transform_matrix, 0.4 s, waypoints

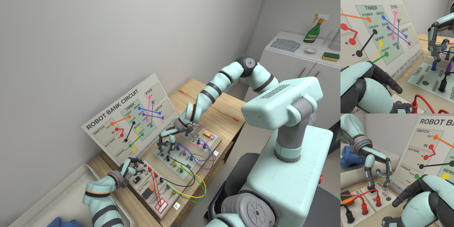R 477 219 962, -32 58 -75, 87 49 1, 12, tips 13 22 104, 12 57 105, 5 37 63. L 515 328 931, -38 -57 -73, -83 56 0, 11, tips 13 -22 104, 13 -56 105, 5 -36 62. Base. Camera 221 390 1568, 48 -43 -77, -74 -67 -9
right matrix: -0.372 0.872 -0.318 0.477 0.647 0.490 0.585 0.219 0.666 0.012 -0.746 0.962; gripper: 0.012; thumb: 0.013 0.022 0.104; index: 0.012 0.057 0.105; middle: 0.005 0.037 0.063
left matrix: -0.408 -0.831 -0.378 0.515 -0.609 0.556 -0.566 0.328 0.680 -0.001 -0.733 0.931; gripper: 0.011; thumb: 0.013 -0.022 0.104; index: 0.013 -0.056 0.105; middle: 0.005 -0.036 0.062
base: 0.000 0.000 0.000

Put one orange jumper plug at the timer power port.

right matrix: -0.547 0.805 -0.231 0.507 0.660 0.584 0.472 0.171 0.515 0.106 -0.851 0.991; index: 0.012 0.056 0.105; middle: 0.005 0.037 0.061
left matrix: -0.443 -0.787 -0.429 0.543 -0.579 0.617 -0.534 0.319 0.685 0.012 -0.729 0.987; gripper: 0.012; index: 0.012 -0.056 0.105; middle: 0.005 -0.035 0.062
